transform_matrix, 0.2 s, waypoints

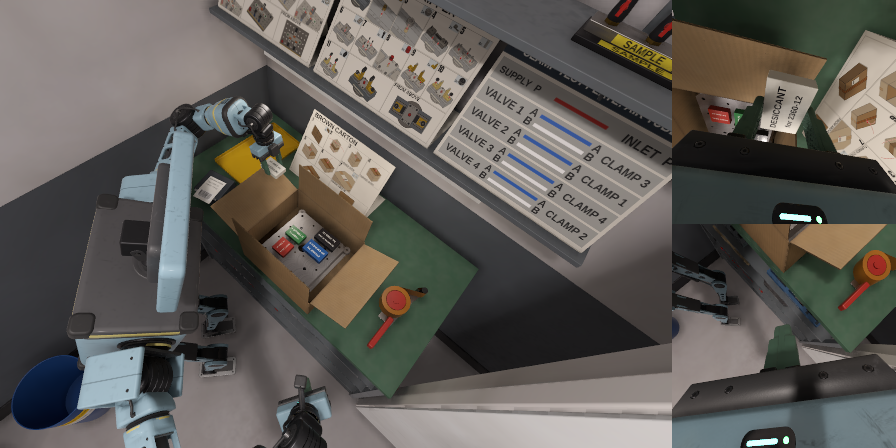R 439 -320 1139, 12 54 -84, 97 13 22, 0. L 405 416 1093, 16 -17 -97, 76 65 1, 51. Base. Camera 407 -360 2038, 17 47 -87, 98 -16 11
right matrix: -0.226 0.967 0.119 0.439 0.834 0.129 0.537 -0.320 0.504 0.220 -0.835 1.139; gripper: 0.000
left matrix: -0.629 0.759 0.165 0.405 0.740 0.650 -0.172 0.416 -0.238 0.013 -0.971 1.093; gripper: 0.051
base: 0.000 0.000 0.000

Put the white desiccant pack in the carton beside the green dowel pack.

right matrix: -0.225 0.967 0.117 0.439 0.834 0.129 0.536 -0.321 0.504 0.218 -0.836 1.137
left matrix: -0.630 0.760 0.160 0.421 0.738 0.650 -0.180 0.369 -0.241 0.005 -0.970 1.079; gripper: 0.040
